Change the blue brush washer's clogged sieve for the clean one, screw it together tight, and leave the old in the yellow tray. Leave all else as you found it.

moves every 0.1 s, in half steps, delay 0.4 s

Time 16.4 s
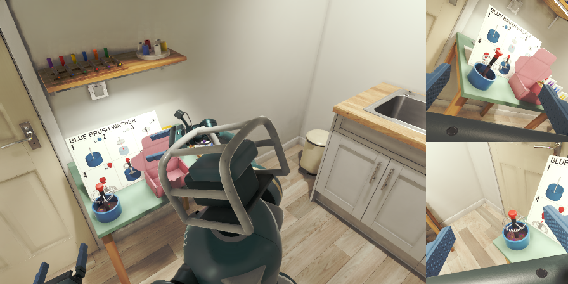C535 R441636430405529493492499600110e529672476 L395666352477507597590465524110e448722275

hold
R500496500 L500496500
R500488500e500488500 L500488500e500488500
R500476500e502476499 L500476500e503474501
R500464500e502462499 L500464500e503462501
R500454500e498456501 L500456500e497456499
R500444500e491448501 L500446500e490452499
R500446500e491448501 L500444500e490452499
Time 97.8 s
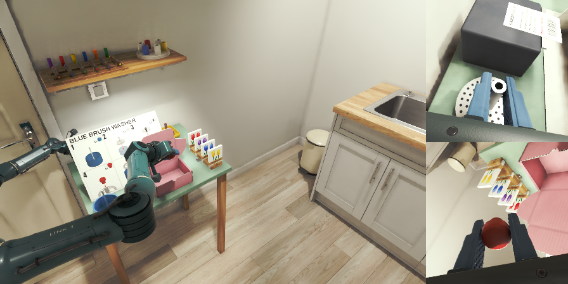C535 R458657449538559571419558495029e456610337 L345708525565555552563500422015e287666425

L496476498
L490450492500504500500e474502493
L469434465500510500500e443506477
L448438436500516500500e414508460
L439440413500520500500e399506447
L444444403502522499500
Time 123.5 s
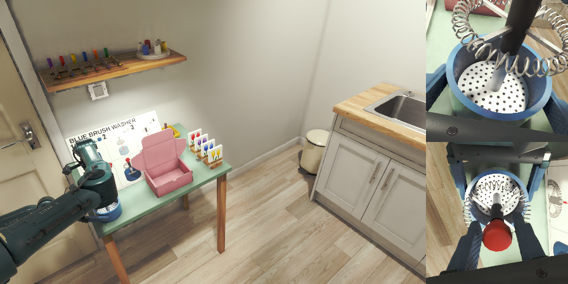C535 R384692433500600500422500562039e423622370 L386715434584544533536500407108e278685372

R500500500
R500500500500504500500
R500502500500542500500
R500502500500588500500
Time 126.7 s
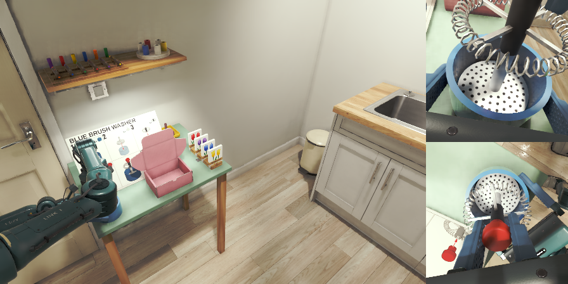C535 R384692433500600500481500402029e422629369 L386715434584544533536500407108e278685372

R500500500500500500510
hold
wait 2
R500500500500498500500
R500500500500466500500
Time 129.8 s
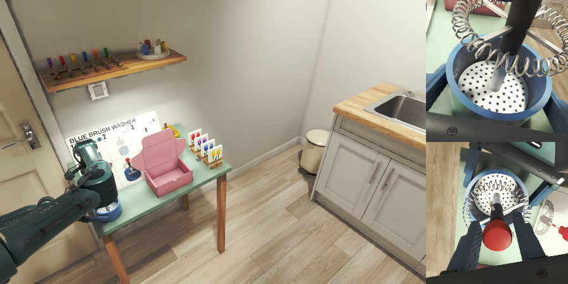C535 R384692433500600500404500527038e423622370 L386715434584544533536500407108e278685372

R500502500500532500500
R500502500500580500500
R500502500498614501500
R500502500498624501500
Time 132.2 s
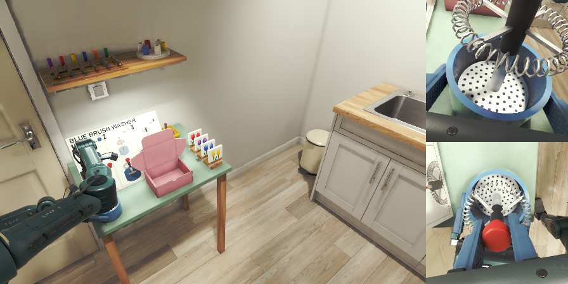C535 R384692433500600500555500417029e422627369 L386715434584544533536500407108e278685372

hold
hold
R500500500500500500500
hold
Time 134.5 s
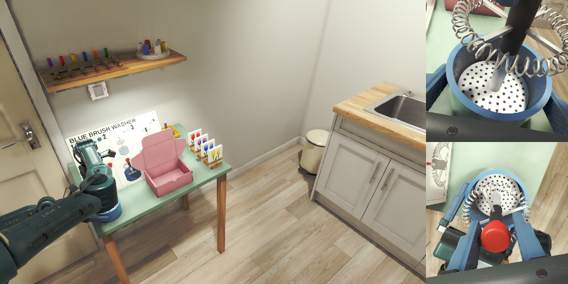C535 R384692433500600500598500480039e423625369 L386715434584544533536500407108e278685372

R500500500500374500500
R500500500502374499500
R501500502503374501500
R500500500500374500500
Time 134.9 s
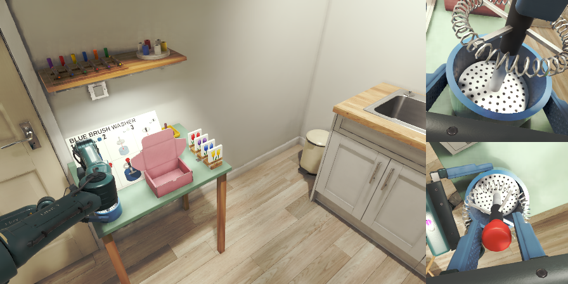C535 R384692433500600500577500564039e423624370 L386715434584544533536500407108e278685372

R500500500500374500500
R498500501500374500500
R500500500502374499500
R500500500502376499500
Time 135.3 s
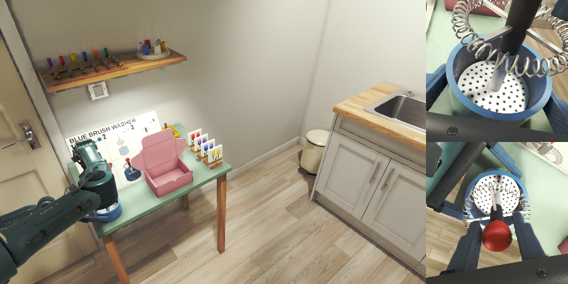C535 R384692433500600500498500600039e423623370 L386715434584544533536500407108e278685372

R500500500500374500500
R501500502500376500500
R500500500502396499480
R500500500502444499500
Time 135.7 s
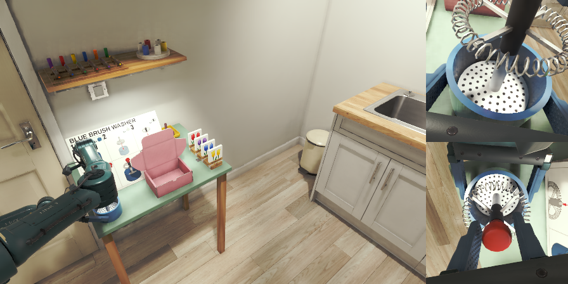C535 R384692433500600500420500560039e423622370 L386715434584544533536500407108e278685372

R500500500500482500500
hold
hold
hold
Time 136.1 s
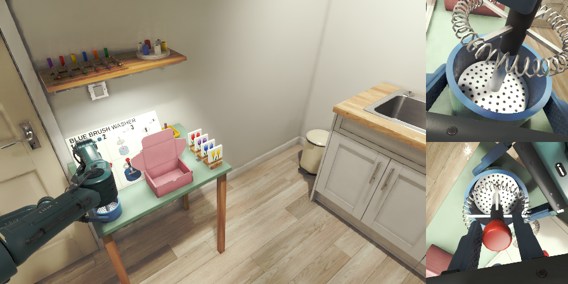C535 R384692433500600500400500496030e423621370 L386715434584544533536500407108e278685372

R500500500500524500500
R500502500500568500500
R500502500498606501500
R500502500498620501500
R500502500498622501500
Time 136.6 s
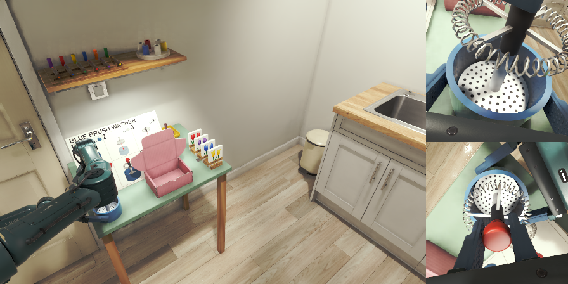C535 R384692433500600500400500496029e423621370 L386715434584544533536500407108e278685372

R501502502498622501500
R500502500498622501500
R500502500498624501500
R500504500498622501500
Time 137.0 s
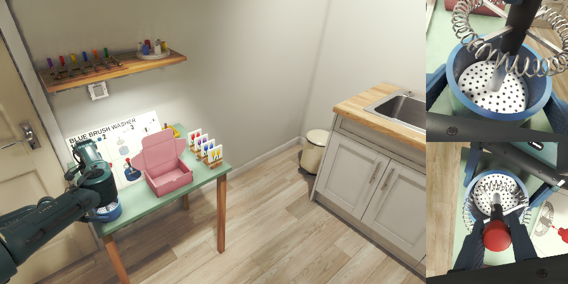C535 R384692433500600500423500564029e423622370 L386715434584544533536500407108e278685372

R500502500498622501500
R500504500498624501500
R500504500498624501500
R500504500498622501500
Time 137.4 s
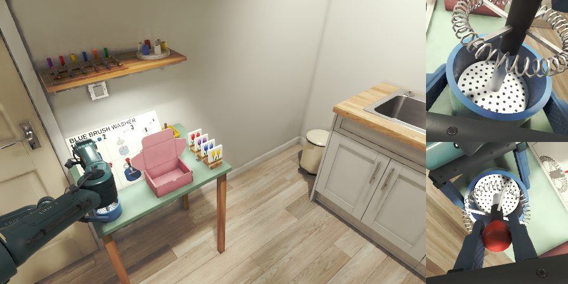C535 R384692433500600500500500600029e423623370 L386715434584544533536500407108e278685372

R500504500498622501500
R500504500498624501500
R500504500498622504500
R500504500499622503500e501516494
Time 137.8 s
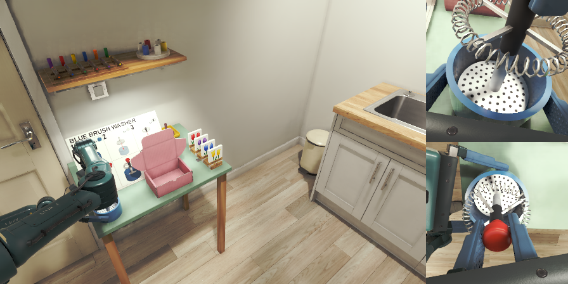C535 R384692433501600501576499564029e423623370 L386715434584544533536500407108e278685372

R500504500499622503500
R500504500499622503500
R500504500499622503500
R500504500499602503500
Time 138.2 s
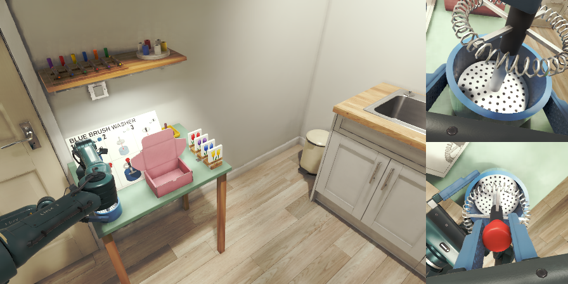C535 R384692433501600500599499483029e423625369 L386715434584544533536500407108e278685372

R500502500501556502500
R500502500501518502500
hold
hold
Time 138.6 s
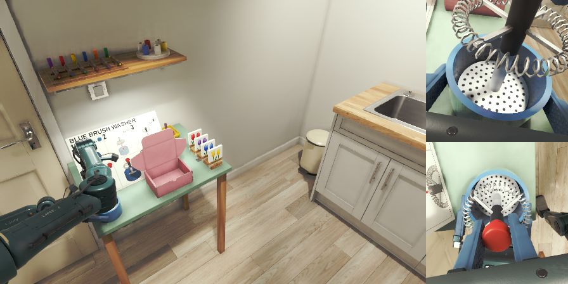C535 R384692433501600500552500414029e422627369 L386715434584544533536500407108e278685372

R500502500500514500500
R500502500500524500500
R500502500500528500500
R500502500500528500500
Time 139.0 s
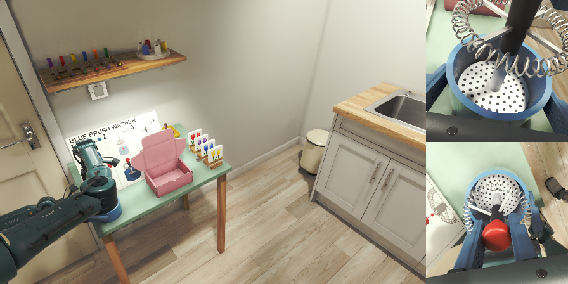C535 R384692433500600500539500408029e423627369 L386715434584544532536500407108e278685372

R500502500500528500500
R500502500500526500500
R500502500500522500500
R500502500500518500500
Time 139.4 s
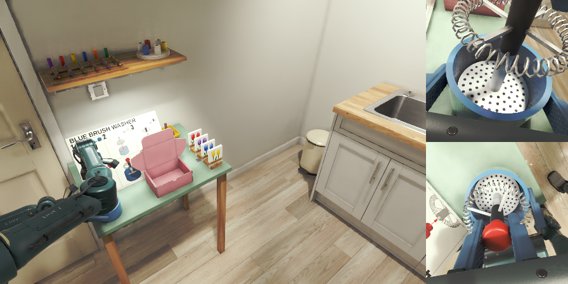C535 R384692433500600500524500403029e423627369 L386715434584544532536500407108e278685372

R500502500500512500500
hold
hold
R500502500500508500500
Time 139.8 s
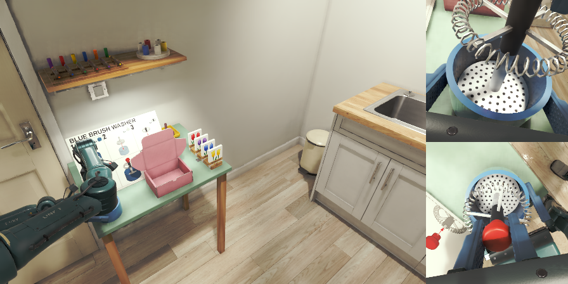C535 R384692433500600500509500400029e423628369 L386715434584544532536500407108e278685372

R500502500500514500500
R500502500500514500500
R501502502500512500500
hold
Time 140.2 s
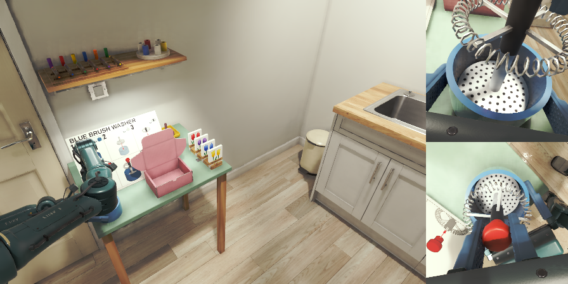C535 R384692433500600500506500400029e423628369 L386715434584544532536500407108e278685373

hold
R500502500500502500513 L500500500500498500510
R500496500500500500500
R500474500
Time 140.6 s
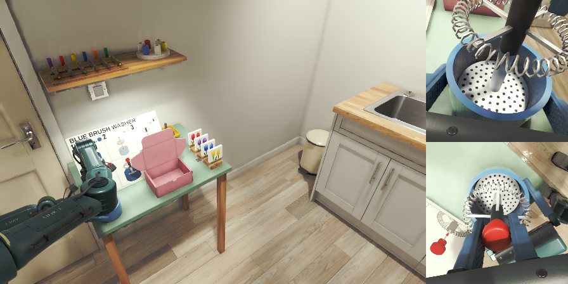C535 R384692433500600500498500400029e422628369 L386715434584544532536500407108e278685373

R504446500502500499506 L496500500
R529428505514500496500 L476494491
R557426512527502495506 L453486482
R589432515537502491500 L432474474
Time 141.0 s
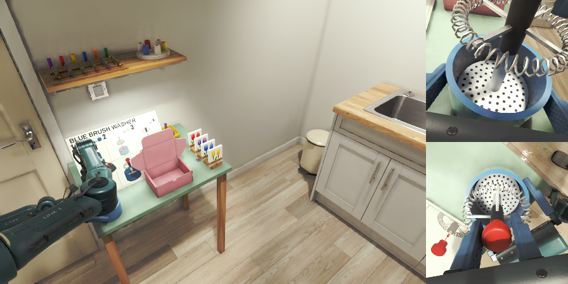C535 R384692433500600500498500400042e423627369 L386715434584544532536500407110e278685372

R610442514540502489505 L423460470
R622450514541502486500 L427440473
R623452513541504486504 L439428477
R623452513540504485500 L457434484
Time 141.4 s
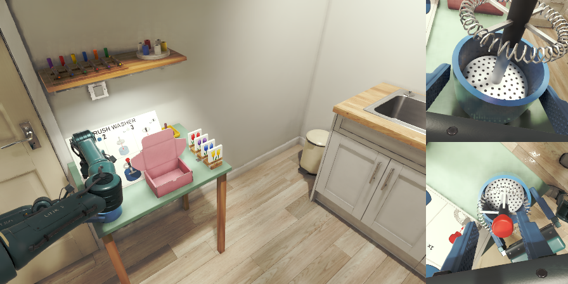C535 R392678435503599513498513401050e434620363 L379713431584544533536500407110e270683369

R622452511538506481506 L473450491
R625450507537508480500 L486472497
R623448504538508478505
R608450503536508478500
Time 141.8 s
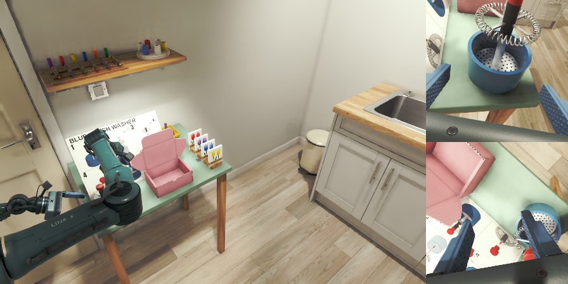C535 R417667438513590541498542409059e449616348 L365700426584544533536500407110e257676363

R590456501531508478500
R559470501523508484500
R531482500514506489500
R510492501
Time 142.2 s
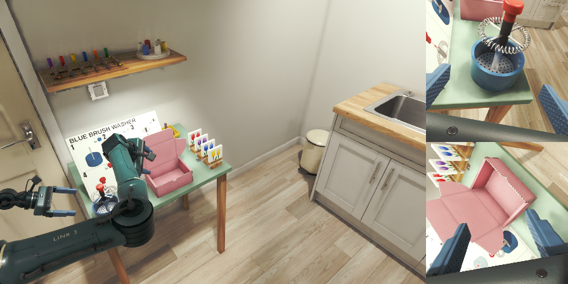C535 R442657439527573562502564424070e457616334 L362695425584544533536500407110e255675362

R504498500503502498500e502494496
hold
hold
hold
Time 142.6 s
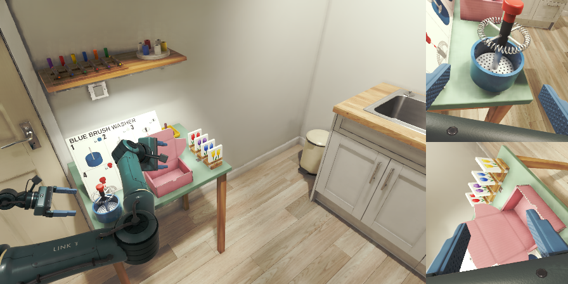C535 R452651440537560571506574434070e459617330 L362695425584544533536500407110e255675362

hold
hold
hold
hold
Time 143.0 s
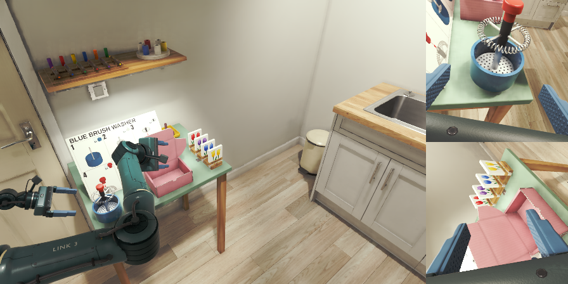C535 R453651440538559571506575434070e459616330 L362695425584544533536500407110e256676362

hold
hold
hold
hold
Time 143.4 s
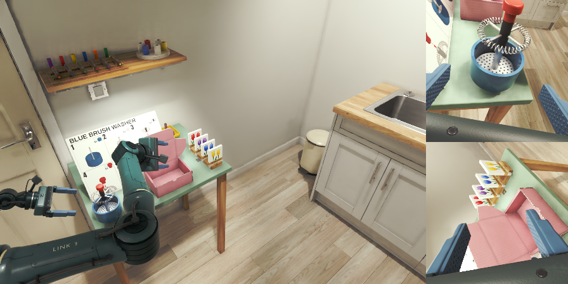C535 R453651440538559571506575434070e459616330 L362695425584544533536500407110e256676362

hold
hold
hold
hold
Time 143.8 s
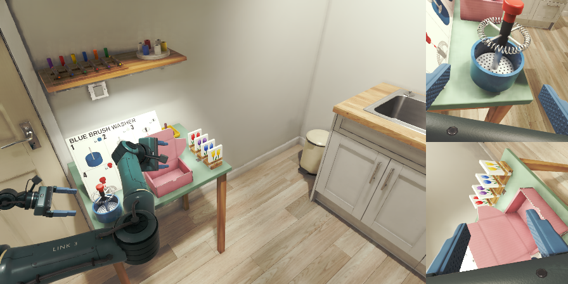C535 R453651440538559571506575434070e459616330 L362695425584544533536500407110e256676362

done
